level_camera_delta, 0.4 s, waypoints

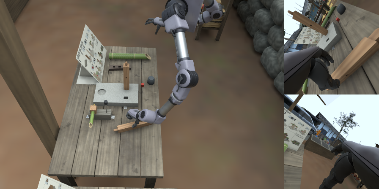R 130 1100 1663, -50 82 27, -72 -57 38, 96, tips 15 -12 123, 26 105 124, 5 106 125, -11 40 66, -27 38 60. L -8 1255 821, -36 93 -11, 31 0 -95, 54, tips 15 -12 124, 24 -81 126, 5 -81 125, -11 -40 66, -27 -38 59. Base. Camera 1327, 4 76 64, 100 -5 0

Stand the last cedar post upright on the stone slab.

R500500500t500500500i500500500r500500501l500500500 L492542498499500499498t500498500i500502500m500502500r500499499l500500500 B500500500
